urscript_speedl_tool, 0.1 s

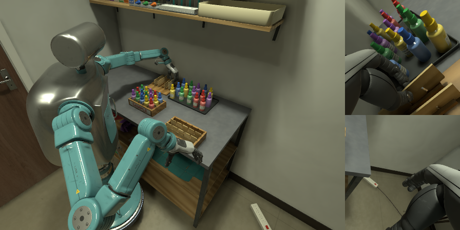R 45 565 425, 0 100 0, 98 0 18, 96, tips 15 -12 123, 21 106 124, 4 106 125. L 11 678 1290, 0 100 0, -83 -1 56, 0, tips 15 -39 123, 23 -53 124, 6 -52 125. Base. Camera 752, 1 62 78, 100 -1 0

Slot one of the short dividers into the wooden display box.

speedl(in_tool([0.000, 0.000, 0.000, 0.00, 0.00, 0.00]), a=5) # right
rq_move(0) # right
set_thumb([0.000, 0.000, 0.000]) # right
set_index([0.000, 0.000, 0.000]) # right
set_middle([0.000, 0.000, 0.000]) # right
speedl(in_tool([-0.005, 0.001, -0.249, 0.00, 0.00, 0.00]), a=5) # left
rq_move(254) # left
set_thumb([0.000, 0.000, 0.000]) # left
set_index([0.000, 0.000, 0.000]) # left
set_middle([0.000, 0.000, 0.000]) # left
set_base([0.000, 0.000, 0.00])
